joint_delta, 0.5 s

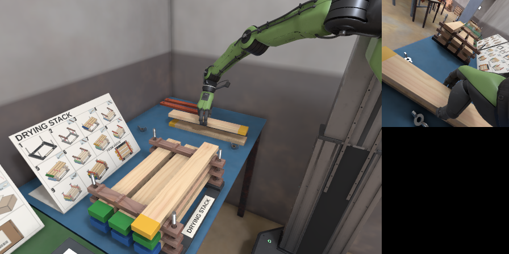R joints -61 52 33 61 49, -92 -617 75, -11 0 -99, 99 8 -10, 52, tips 15 12 124, 24 79 125, 6 79 125, -10 42 57. Torso joints 849. Base. Camera 832 -196 609, -76 -42 -50, -50 87 3

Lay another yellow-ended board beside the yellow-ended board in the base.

R501498504492497485t502529494i499486498m500486496r500500500 T558 B500500500
